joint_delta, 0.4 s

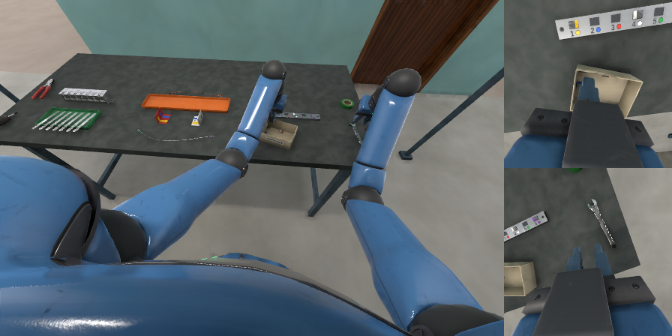R joints 3 45 91 0 -110 0, 706 -253 141, 44 -3 -90, -6 -100 0, 26. L joints -12 50 70 0 -110 3, 703 80 77, 19 -4 -98, -16 -99 1, 0. Torso joints 523. Camera 98 17 616, 53 13 -84, 24 -97 0

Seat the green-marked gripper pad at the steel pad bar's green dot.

R500500500500500500500 L505550332497533486500
